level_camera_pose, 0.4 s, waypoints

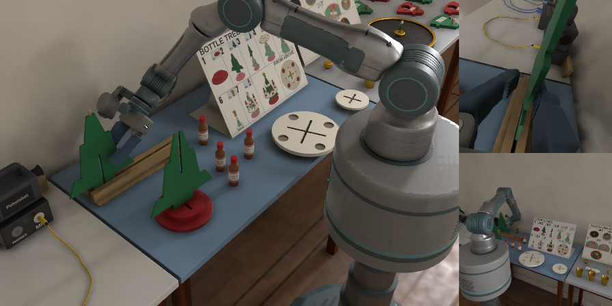R -335 956 1121, -56 57 -59, -72 0 69, 30. Base. Camera 1074, 0 65 76, 100 0 0
R416739530444557441428500569030 B500500500

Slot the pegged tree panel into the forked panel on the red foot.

R416739530443557441428500570000
